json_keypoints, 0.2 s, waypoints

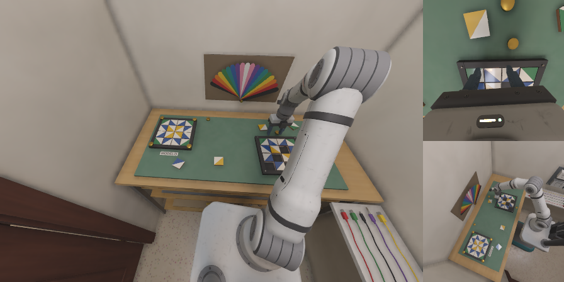R 587 -104 73, -1 0 -100, 20 -98 0, 58. Base. Camera -2 162 672, 61 10 -78, 16 -99 0
{"arm": {"points": [588.1, -104.0, 193.2, 579.4, -66.4, 73.1, 595.1, -142.6, 73.3]}, "base": [0.0, 0.0, 0.000]}

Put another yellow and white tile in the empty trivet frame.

{"arm": {"points": [631.9, -80.6, 192.9, 623.3, -43.1, 72.8, 640.9, -118.8, 73.1]}}
